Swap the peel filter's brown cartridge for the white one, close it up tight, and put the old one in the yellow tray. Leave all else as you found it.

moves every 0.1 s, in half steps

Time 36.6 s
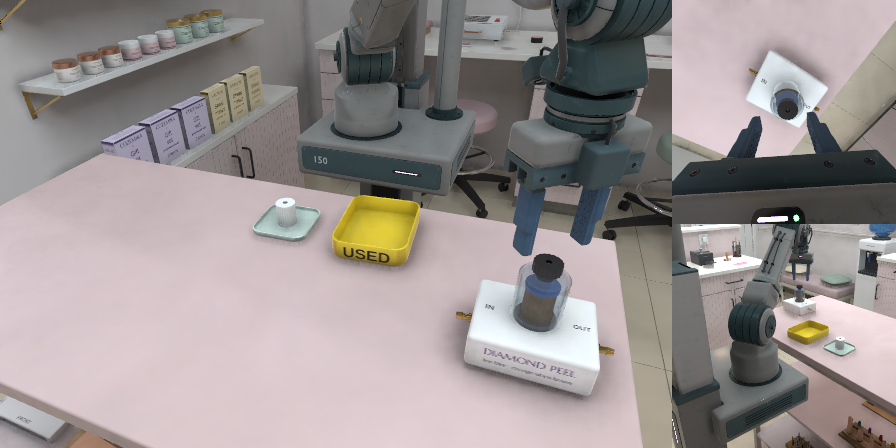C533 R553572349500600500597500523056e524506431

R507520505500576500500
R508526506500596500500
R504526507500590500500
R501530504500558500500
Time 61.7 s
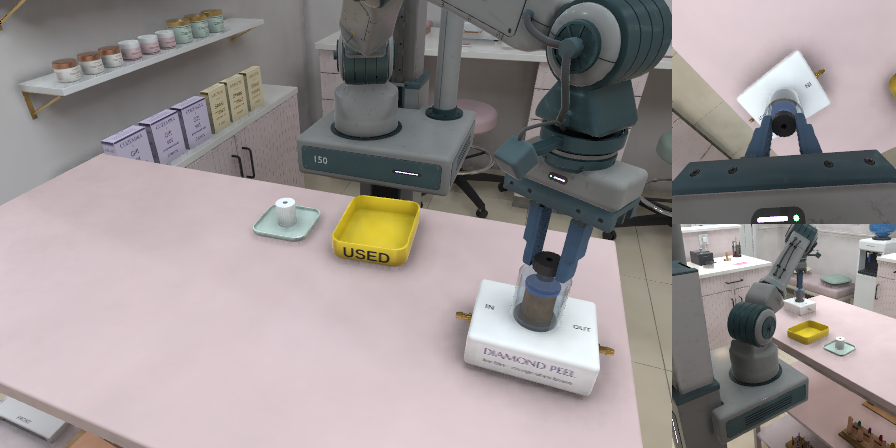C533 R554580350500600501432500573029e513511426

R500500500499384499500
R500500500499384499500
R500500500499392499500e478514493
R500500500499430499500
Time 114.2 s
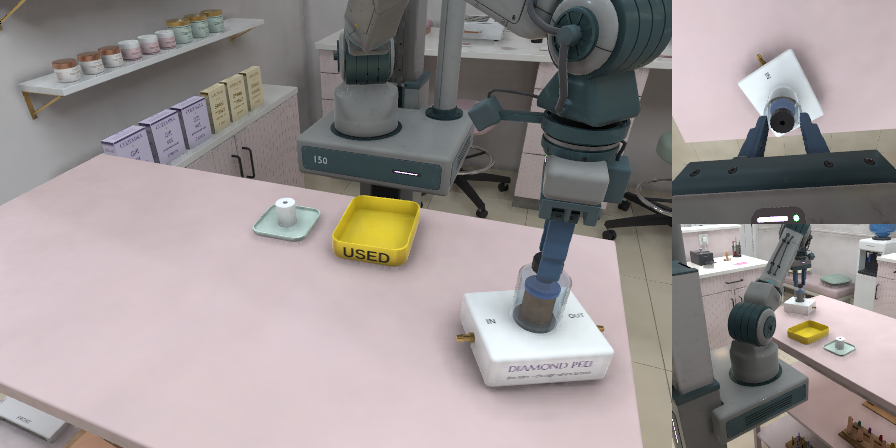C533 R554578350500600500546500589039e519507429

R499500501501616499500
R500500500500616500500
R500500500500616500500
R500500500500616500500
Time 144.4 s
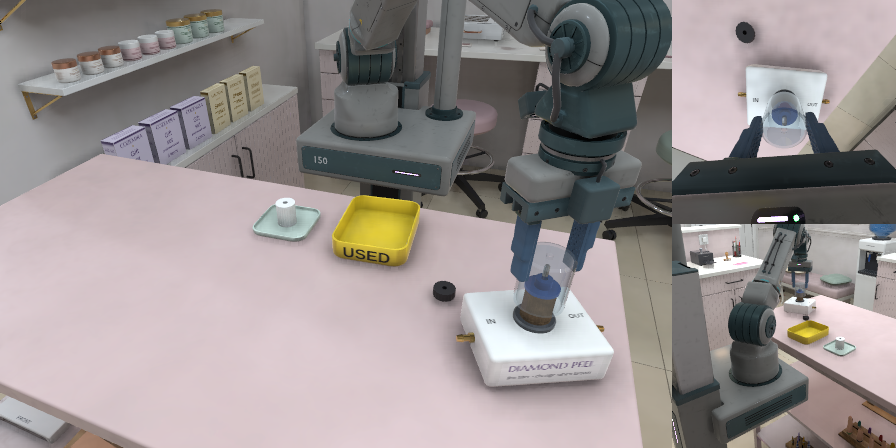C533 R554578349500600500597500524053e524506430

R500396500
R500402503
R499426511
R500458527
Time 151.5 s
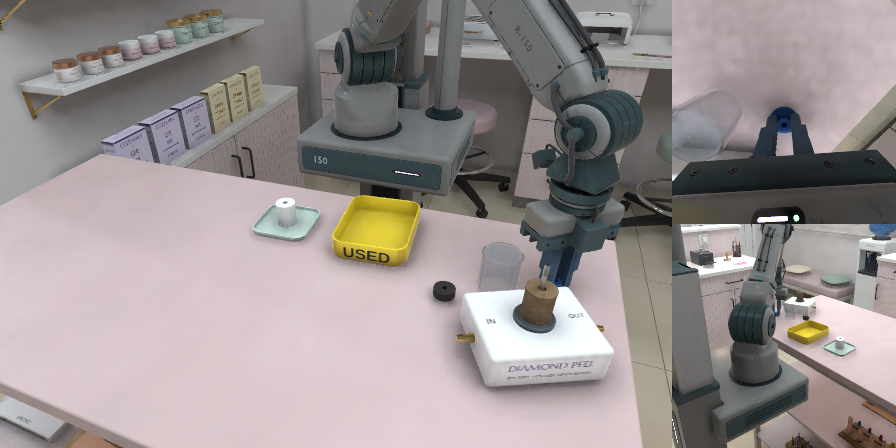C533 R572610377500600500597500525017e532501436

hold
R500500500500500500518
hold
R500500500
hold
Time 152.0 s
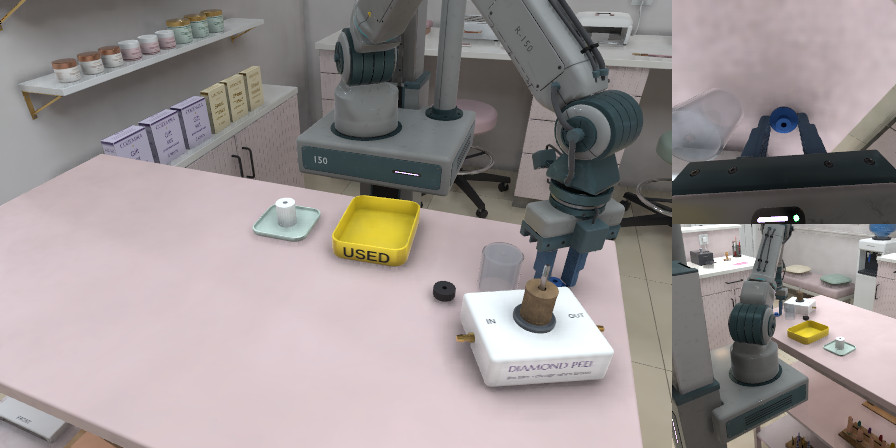C533 R572610377500600500597500525035e532501436

R500484500
R500456500
R497424497499500499505
R496402496
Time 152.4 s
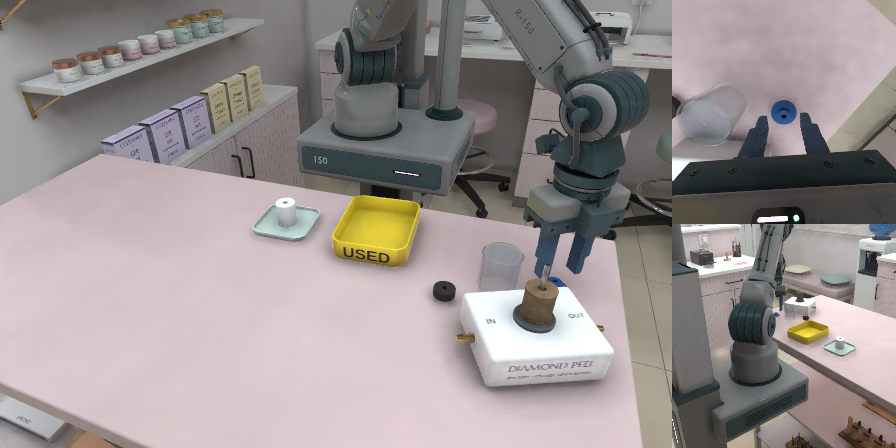C533 R572602377500600500597500525040e531497439

R489394485500500500509
R480398469
R466412450501500501506
R453430432
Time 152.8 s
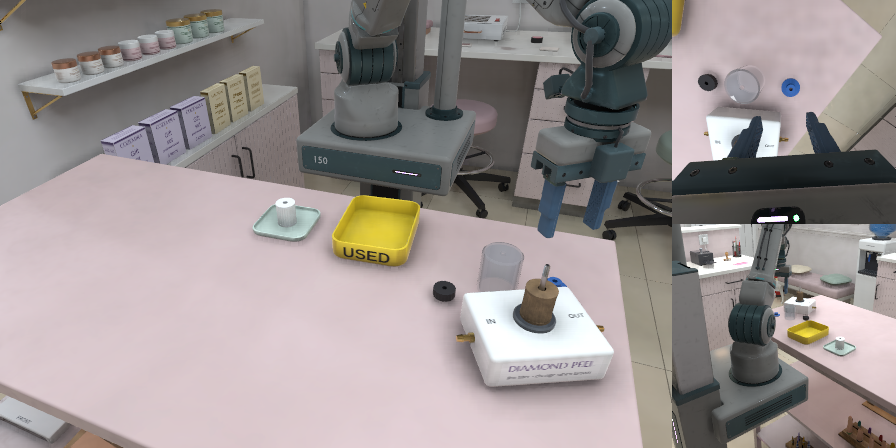C533 R568581371500600500597500525055e528493443

R443454419
R440474412
R443494419
R457510440
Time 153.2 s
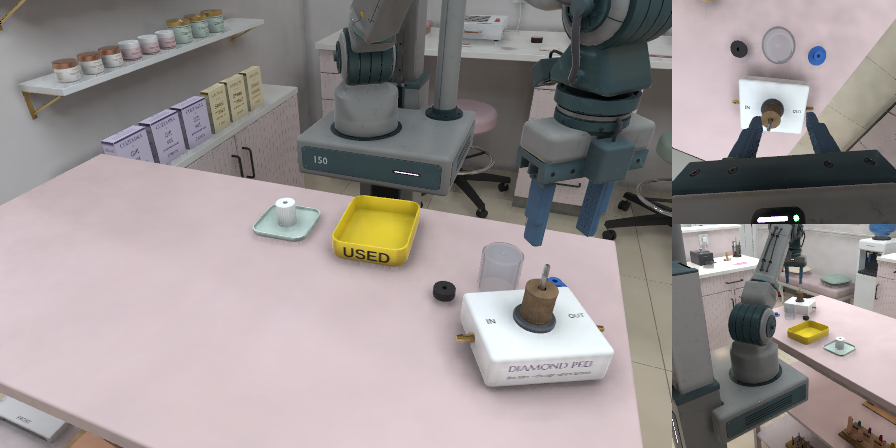C533 R557574354500600501597500525055e525502434

R474514462
R488508484
hold
hold
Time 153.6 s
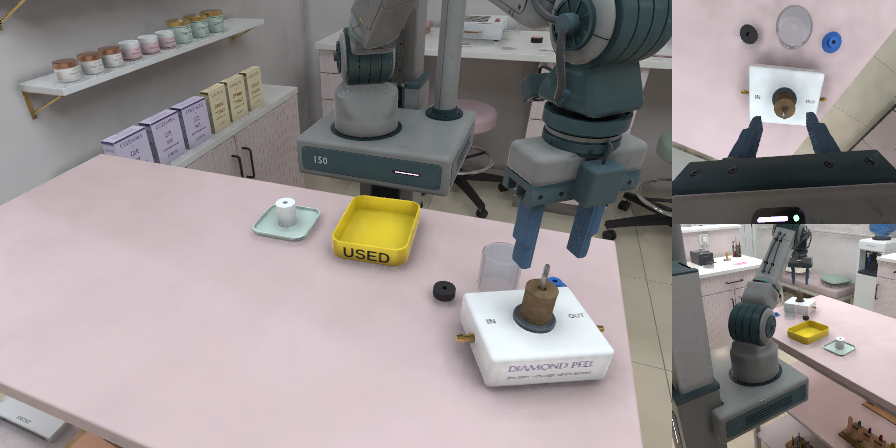C533 R554576349500600500597500525055e524506431

hold
R500518500500502500496
R501538501
R501558501500500500500e492514491
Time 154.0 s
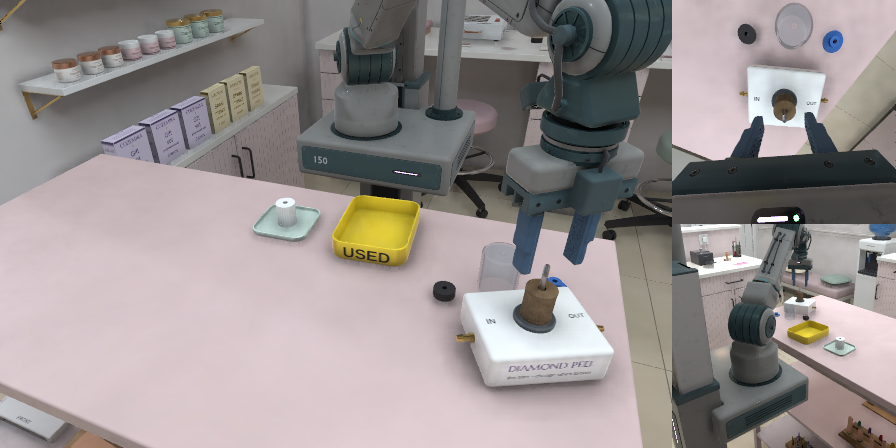C533 R554580350500600501597500524051e524507430

R500562500
R499554499
R500540500
R501522501
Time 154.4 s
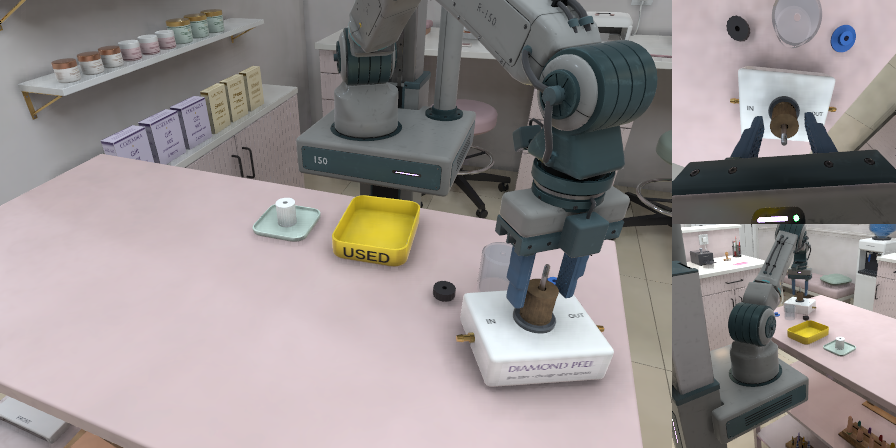C533 R554591349500600500597500525051e523510428

hold
hold
hold
R499498499500500500460
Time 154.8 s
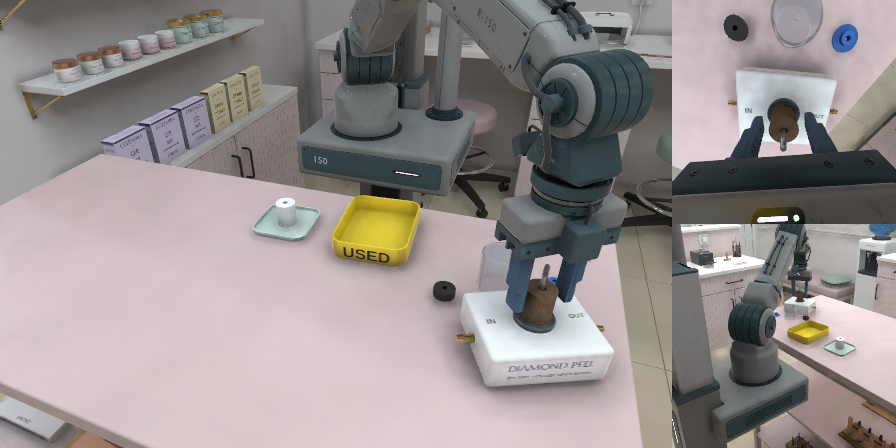C533 R554592349500600500597500525048e523510428

R499498501500500500460
R499500501500500500467
R500500500
R500484500
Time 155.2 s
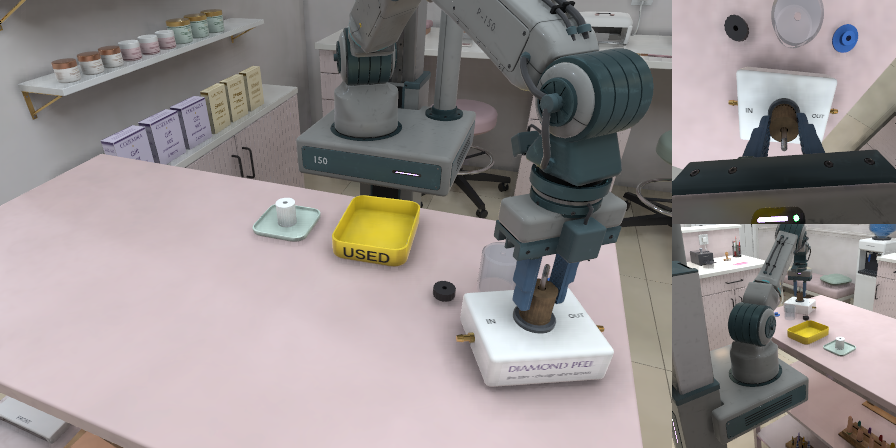C533 R554591349500600500597500524032e523510428

R500454500
R500420500
R500396500
R495390507
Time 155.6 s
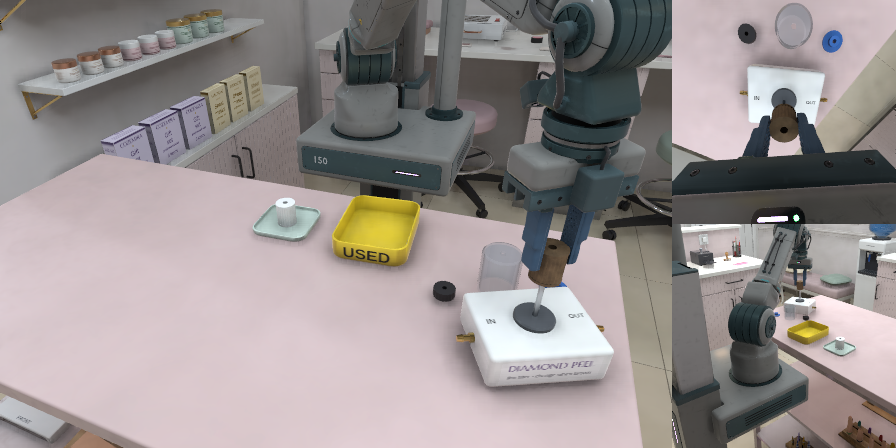C533 R554574349500600500597500524032e523506430

R486390520
R472408544
R456436571
R446468589
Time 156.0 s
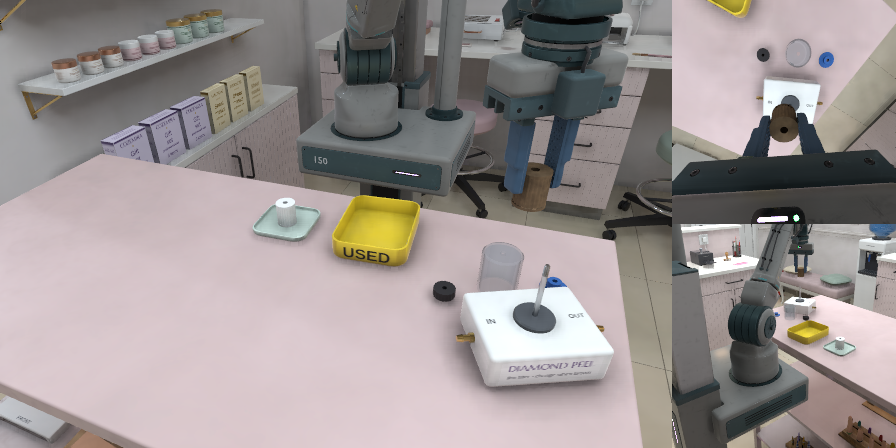C533 R547558360500600500597500524032e519494440

R440494597
R440514597
R442526597
R442534595
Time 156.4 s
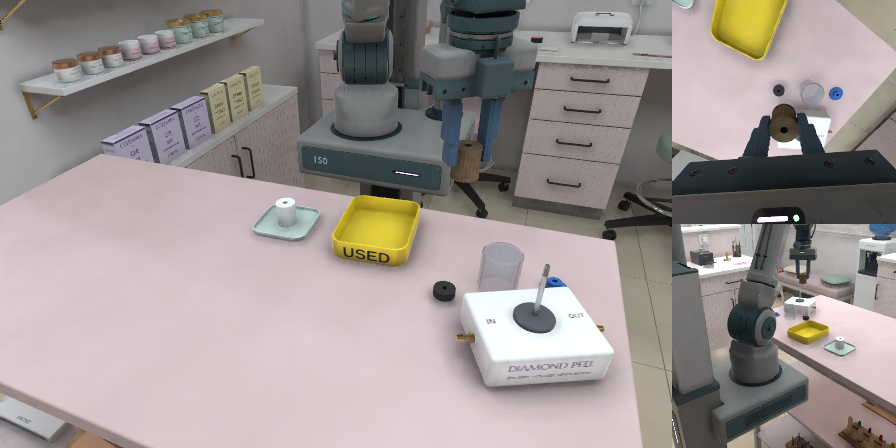C533 R535562380500600500597500524032e512479458

R444542593
R444548590
R446552589
R447556585
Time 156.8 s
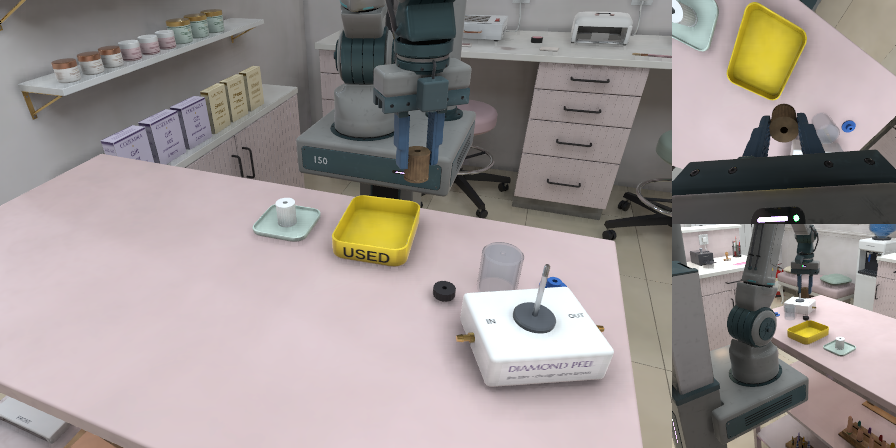C533 R523572398500600500597500524032e509472472

R449562584
R450568579
R453574577
R461572562
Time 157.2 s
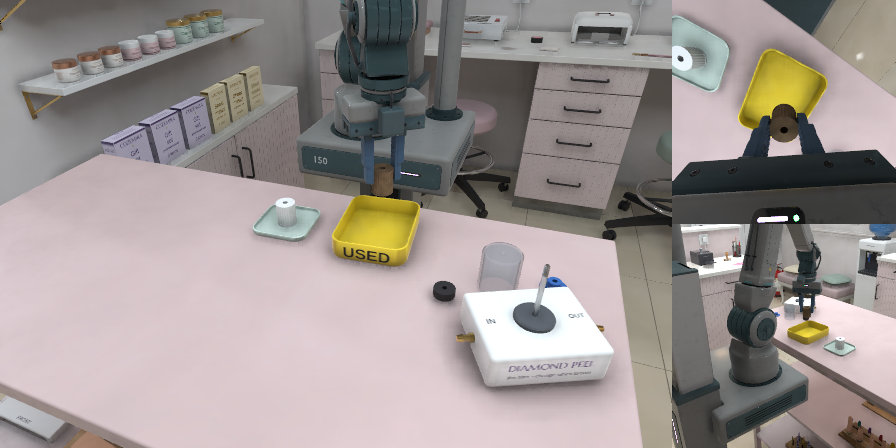C533 R513587414500600500597500524032e507470479

R475562541
R487544522
R497522508
hold
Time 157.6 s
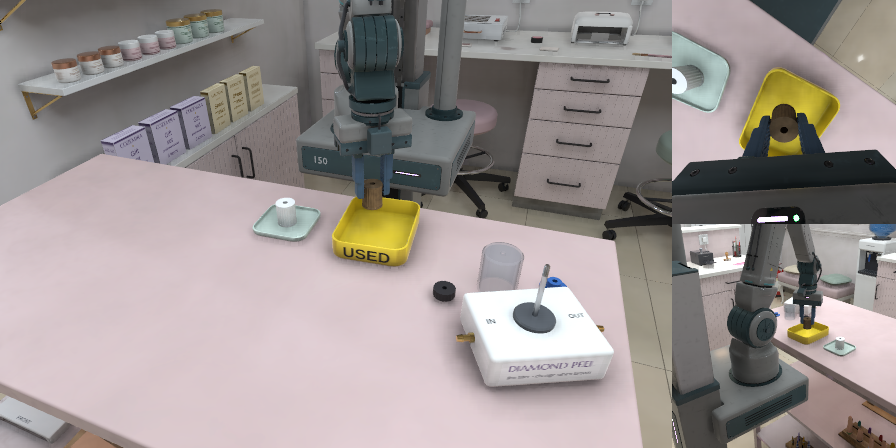C533 R511595418500600500597500524032e506471476

hold
R507518496
R516536494
R514546495
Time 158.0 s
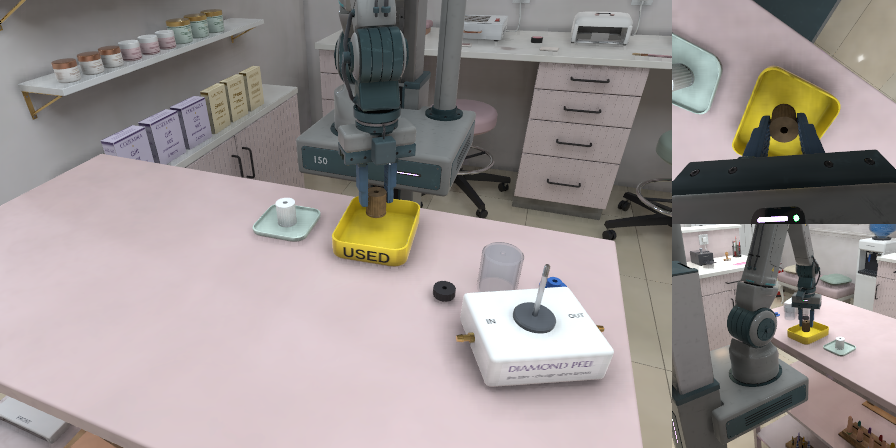C533 R513599418500600500597500524032e506472473

R507542499
R500532503
R500520500
R500508500
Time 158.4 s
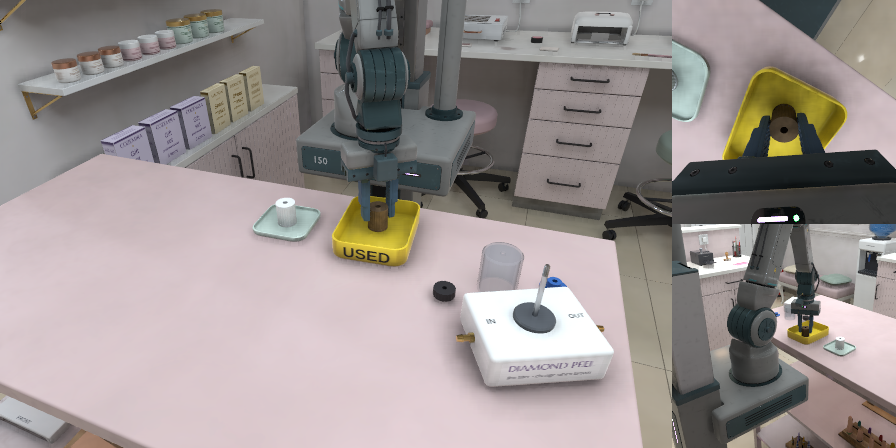C533 R513605418500600500597500524032e506475467

R500502500
hold
hold
R500500500500498500518
hold
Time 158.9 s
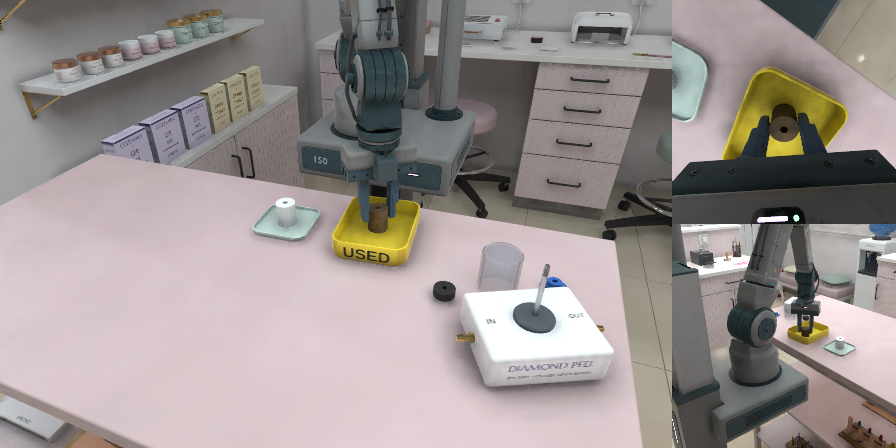C533 R513605418500600500597500524049e505475467

hold
hold
R500486500
R500462500
R490442501
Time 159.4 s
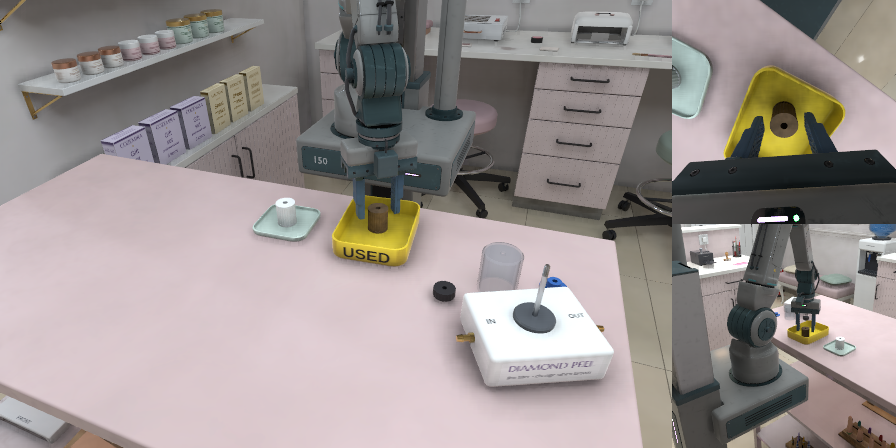C533 R513602418500600500597500525050e506474470

R474434504500500500506
R449444509500502500505
R423464516
R404486519
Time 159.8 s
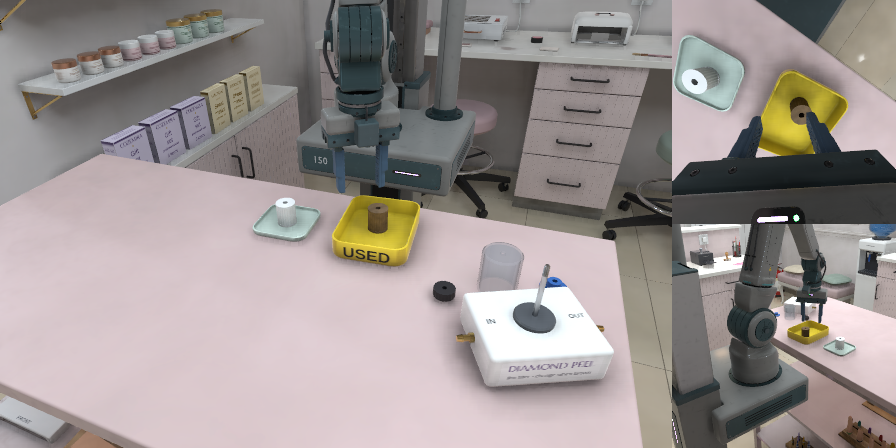C533 R504591419500600500597500524055e505470480

R397502520
R398512519
R400520520500500500504
R413524517
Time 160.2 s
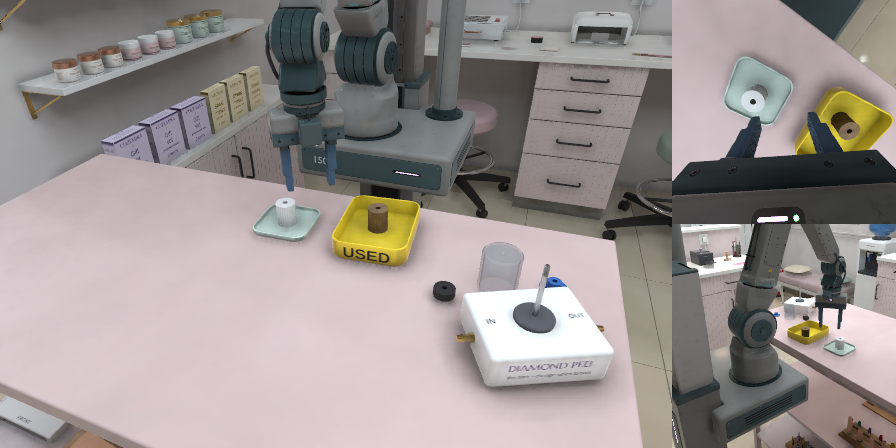C533 R483593423500600500597500524059e499470481

R436524512501500501497
R464518508
R484510503
hold
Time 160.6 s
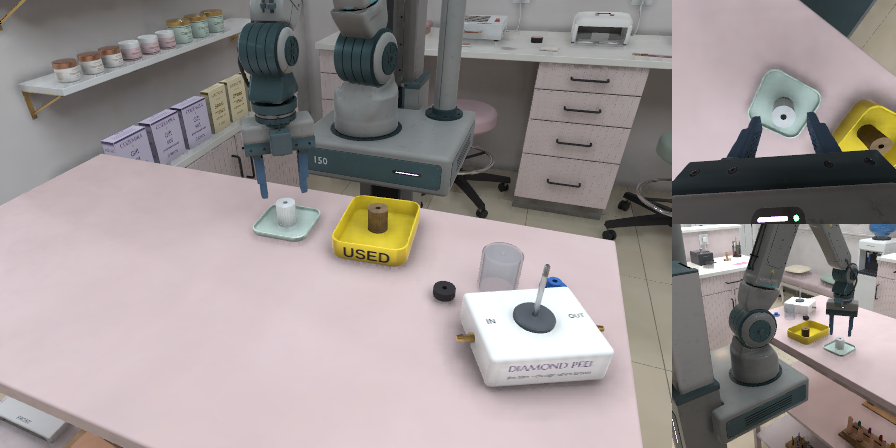C533 R474596425500600501597500524056e494472478

hold
hold
hold
hold
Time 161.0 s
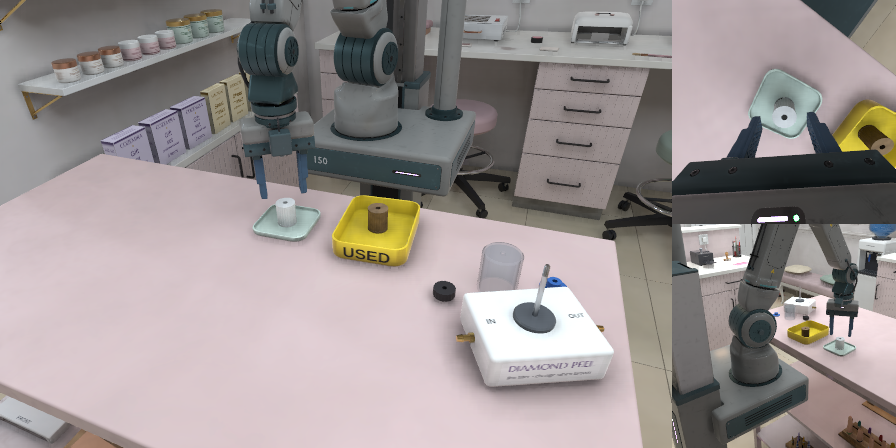C533 R474596425500600501597500524056e494472478

R501520499500500500496
R503538497
R501546499
R500538500
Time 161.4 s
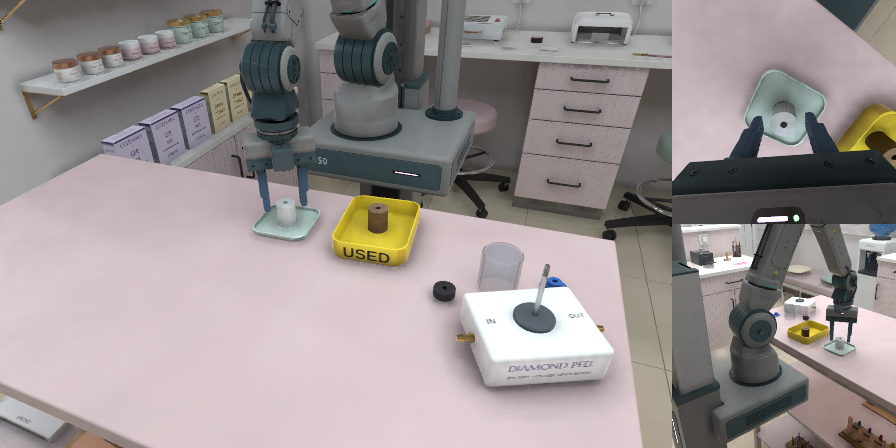C533 R474603424500600501597500524052e492474474

R501522501
hold
R500500500
hold
R500500500499500499460
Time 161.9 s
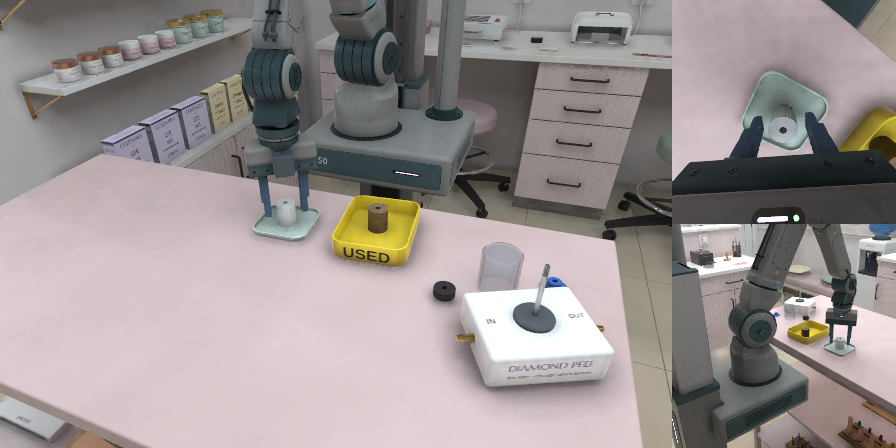C533 R474605425500600501597500524052e491475471

R500500500499500499460
R500500500500500500460
hold
R500496500
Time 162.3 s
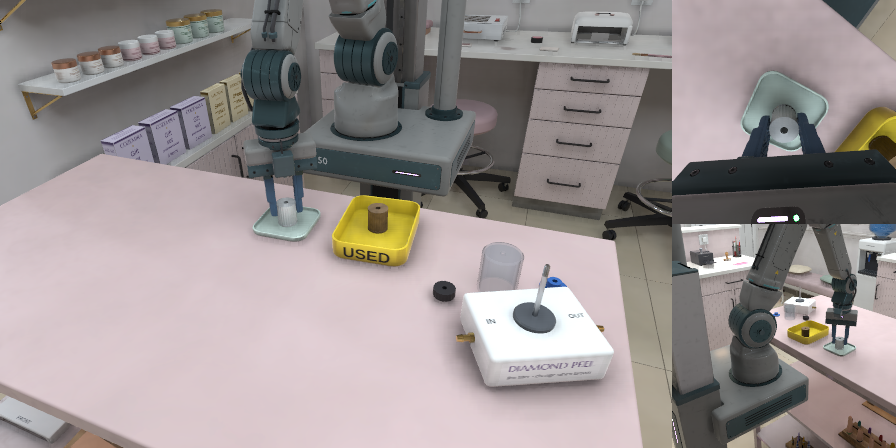C533 R474605424500600500597500524033e491475472

R501474499
R505450493
R524432476
R543428458500500500500
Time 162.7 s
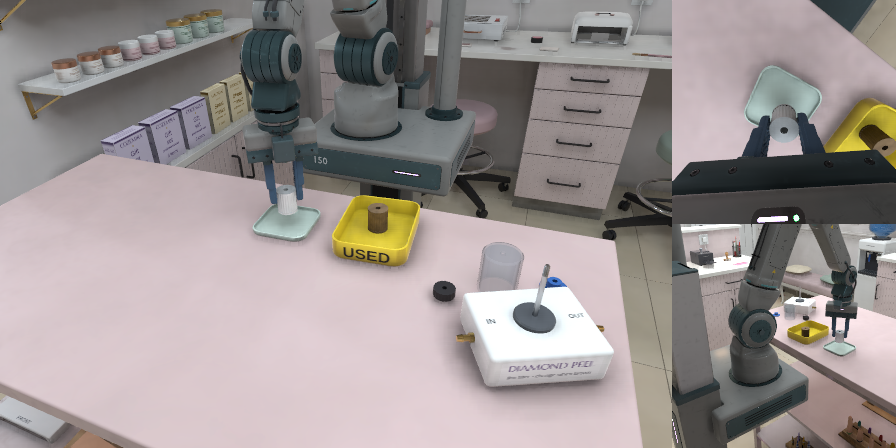C533 R476597423500600500597500524033e494473477

R561436442
R567446437
R570454432
R572460430
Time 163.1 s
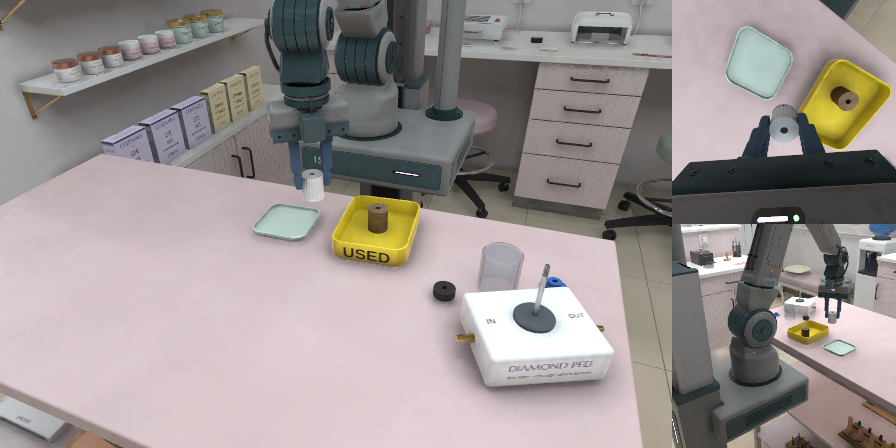C533 R489585410500600500597500524033e500471477

R576464429
R576468429
R575470428
R575474428
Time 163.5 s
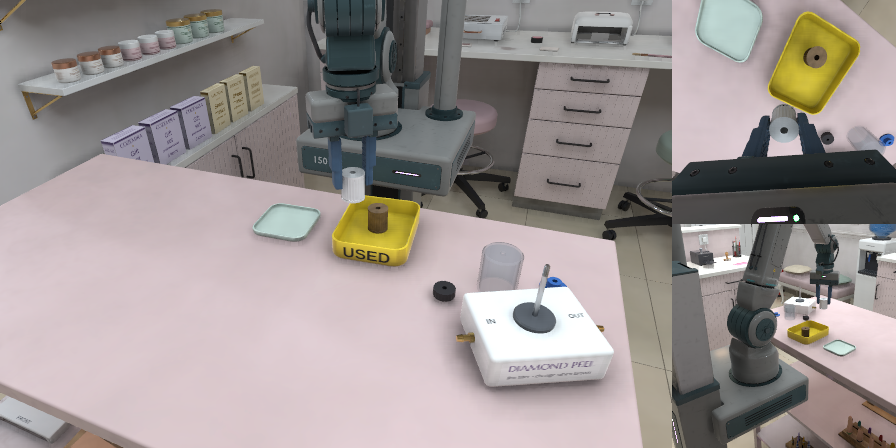C533 R505578396500600500597500524033e503474470

R576476426
R576476426
R576478426
R575480428
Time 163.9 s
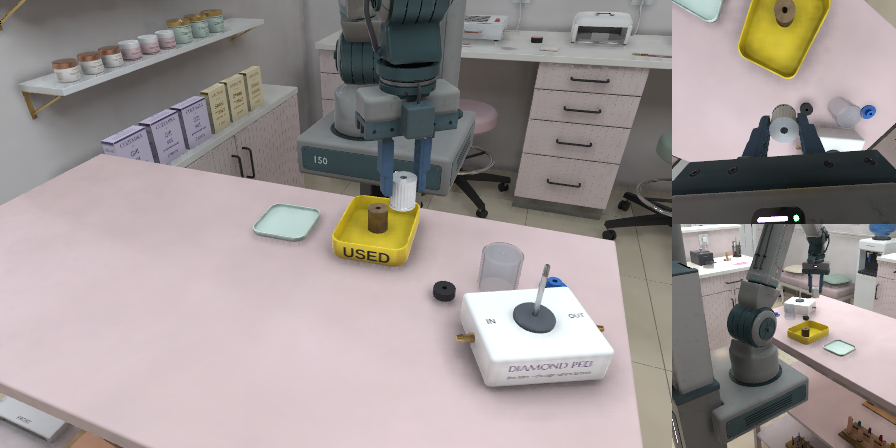C533 R521573381500600501597500524033e507479459

R576484426
R578486428
R579488426
R578492425
